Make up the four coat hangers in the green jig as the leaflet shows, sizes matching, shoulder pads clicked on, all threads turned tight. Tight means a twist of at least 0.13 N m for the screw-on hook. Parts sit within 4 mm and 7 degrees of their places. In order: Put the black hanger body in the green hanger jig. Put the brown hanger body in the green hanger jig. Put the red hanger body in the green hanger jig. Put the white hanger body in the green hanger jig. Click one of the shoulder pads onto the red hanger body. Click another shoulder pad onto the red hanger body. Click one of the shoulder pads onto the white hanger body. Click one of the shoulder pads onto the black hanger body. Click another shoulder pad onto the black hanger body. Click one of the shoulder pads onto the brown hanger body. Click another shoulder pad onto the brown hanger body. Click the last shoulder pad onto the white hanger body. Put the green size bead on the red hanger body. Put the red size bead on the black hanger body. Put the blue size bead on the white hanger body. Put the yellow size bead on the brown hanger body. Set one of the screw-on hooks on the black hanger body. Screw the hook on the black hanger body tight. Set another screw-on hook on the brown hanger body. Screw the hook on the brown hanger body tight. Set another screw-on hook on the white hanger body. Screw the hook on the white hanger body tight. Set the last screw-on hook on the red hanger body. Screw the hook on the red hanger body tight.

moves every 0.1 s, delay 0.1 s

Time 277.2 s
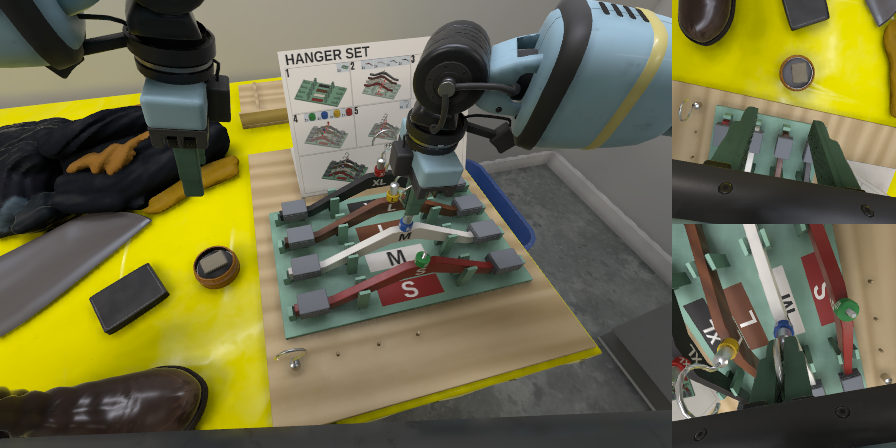C553 R529590327500600500500500400004e598531294 L457565319479598495478500598049e399514286 E498552

hold
hold
R500500500500499500540
R500500500500498500540
R500500500500495500540
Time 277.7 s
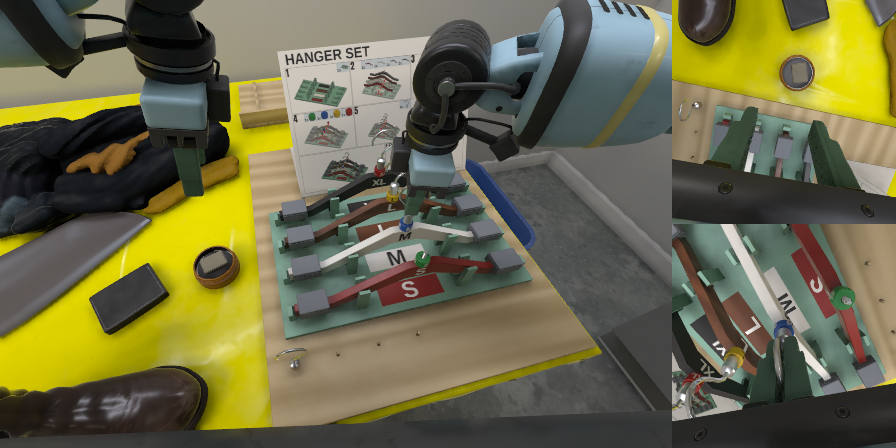C553 R529589327500600500490500400006e598531294 L457565319479598495478500598049e399514286 E498552

R500500500500490500537
R500500500500481500500
R500500500500471500500
R500500500500459500500
R500500500500449500500e500501500
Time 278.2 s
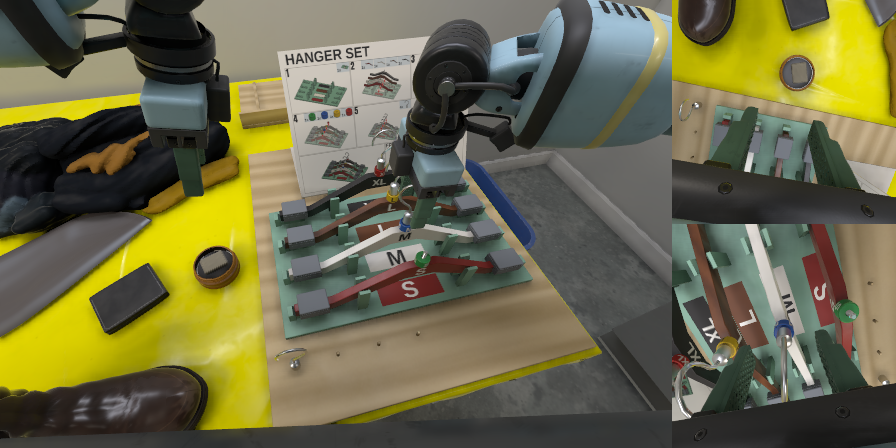C553 R529589327500600500518500402057e598532294 L457565319479598495478500598049e399514286 E498552

R500500500499444500500
R500500500499443500500
R500501500500443501500
R500500500500444501500e500500500
R500500499500444500500
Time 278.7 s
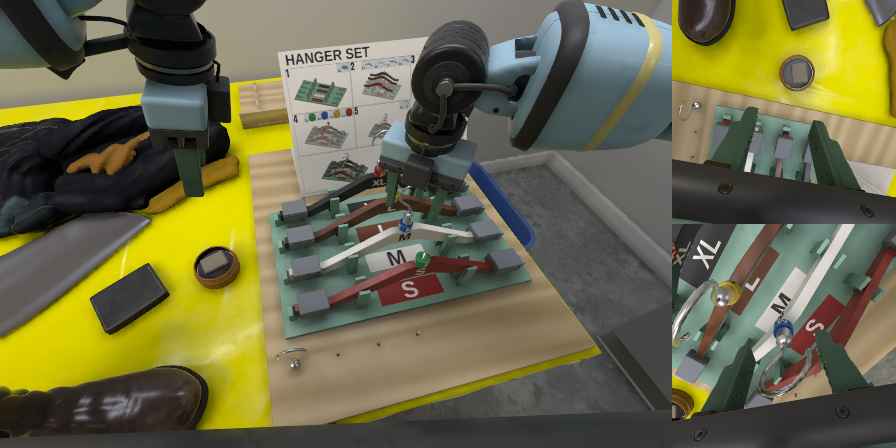C553 R529590328500600500596500473057e598534294 L457566319479598495478500598049e399514286 E498552

R500500500500443500500
R500500500499443501500
R500500500499444501500
R500500500500444500500
R500500500500443500500e500500500
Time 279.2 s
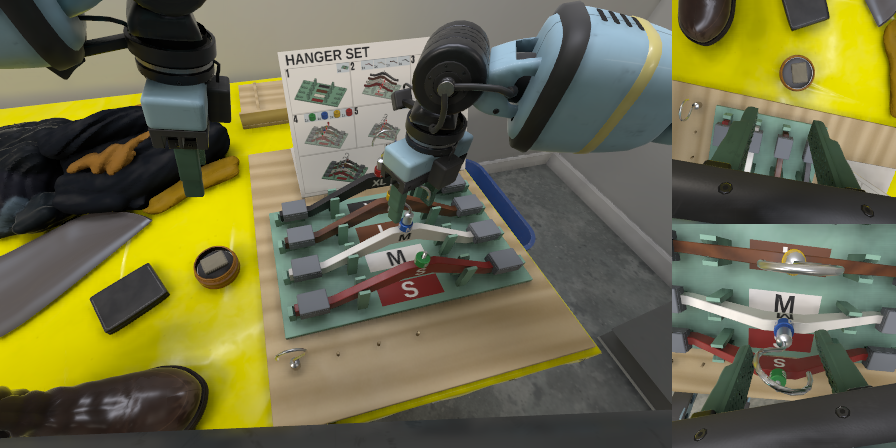C553 R529590327500600500572500569057e598536294 L457566319479598495478500598049e399514286 E498552

R500500500500443501500
R500500500500444501500
R500500500500444500500
R500500500500443500500e500500500
R500500500499443501500
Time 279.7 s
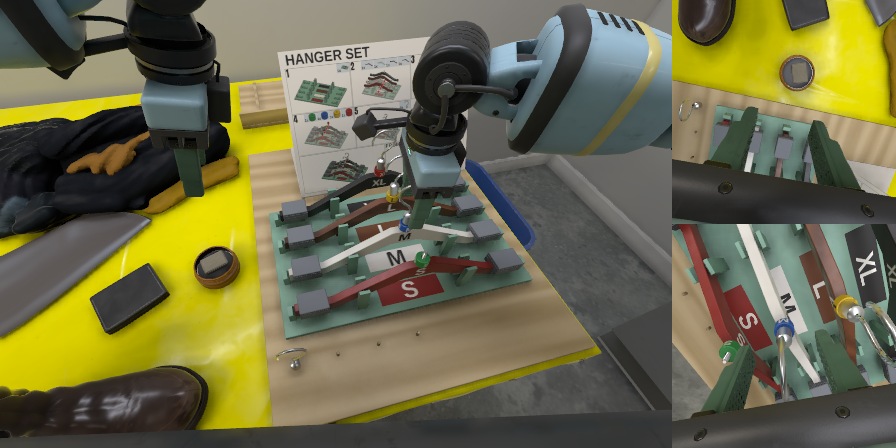C553 R529590327500600500486500599057e598536294 L457566319479598495478500598049e399514286 E498552

R500500500499444501500
R500500500500444500500
R500500500500443500500
R500500500500443500500e500499500
R500500500500443500500
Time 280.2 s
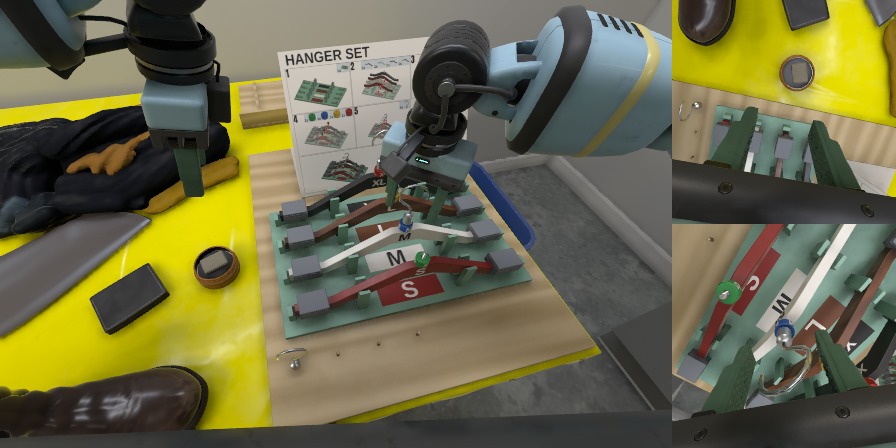C553 R529590327500600500407500537057e598538294 L457566319479598495478500598049e399514286 E498552

R500500500500444500500
R500500500499444500460
R500500500499443500460
R500500500499447501460e500499500
R500500500500469501465
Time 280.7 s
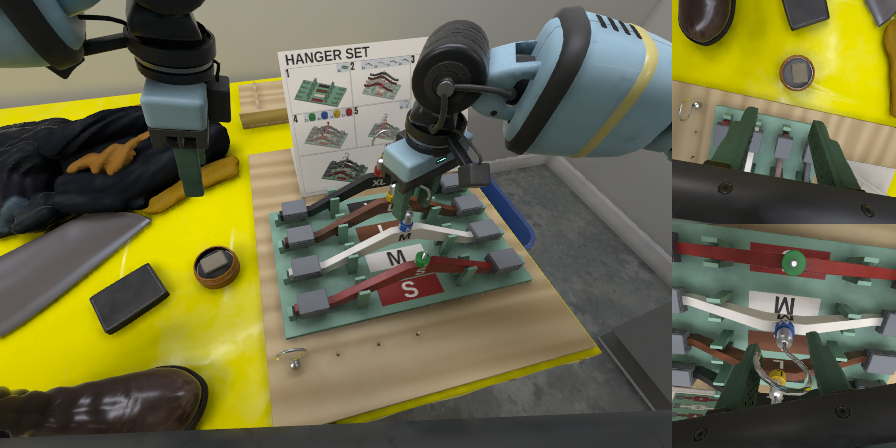C553 R529589327501600500422500437035e598538295 L457565319479598495478500598049e399514286 E498552

R500500500500493500500
R500500500500512500500
R500500500500525500500
R500500500500540499500
R500500500500551499500
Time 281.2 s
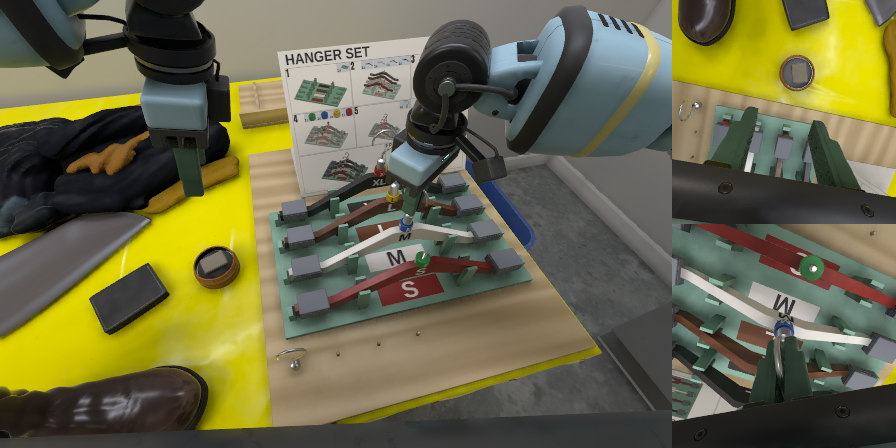C553 R529589327500600500428500431004e599538294 L457565319479598495478500598049e399514286 E498552

R500501500500557500500
R500501500500558499500e499495500
R500501500500558499500
R500501500500557499500
R500501499500557499500
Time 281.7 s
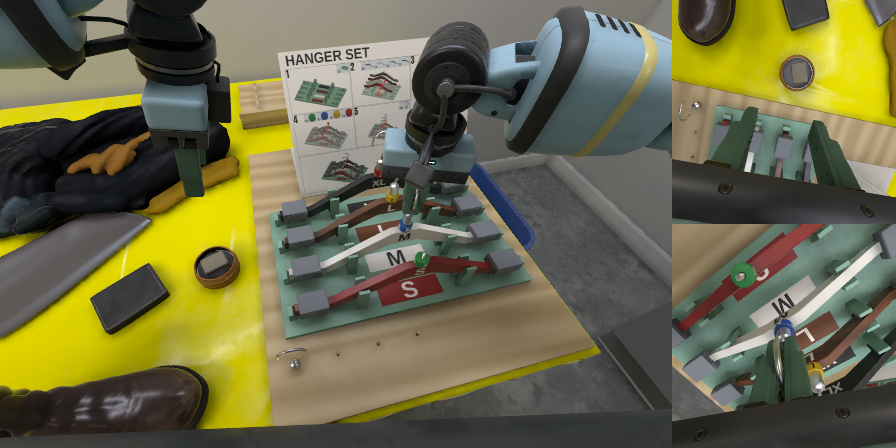C553 R529590328500600500406500535004e598537295 L457566319479598495478500598049e399514286 E498552

R500501499500557499500
R500501500500558499500e500497500
R500501500500558499500
R500501500500558499500
R500501500500557499500
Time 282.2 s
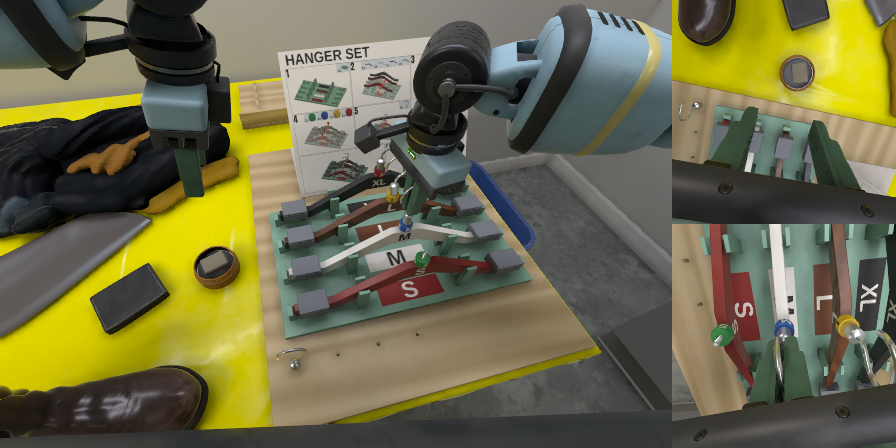C553 R529590328500600500475500597004e599536294 L457566319479598495478500598049e399514286 E498552

R500501500500557499500e499495500
R500501499500557499500
R500501499500558499500
R500501500500558499500
R500501500500558499500
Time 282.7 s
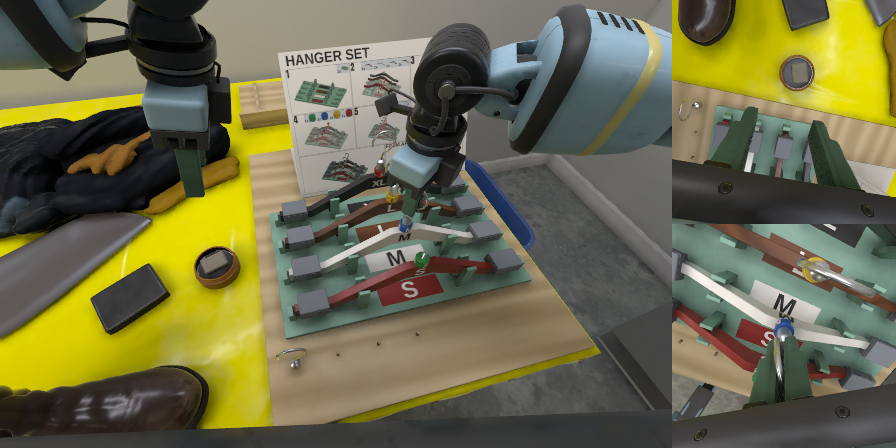C553 R529590328500600501573500569004e599535294 L457566319479598495478500598049e399514286 E498552

R500501500500558499500e500497500
R500501500500557499500
R500501500500557499500
R500501500500557499500e499496500
R500501500500558500500
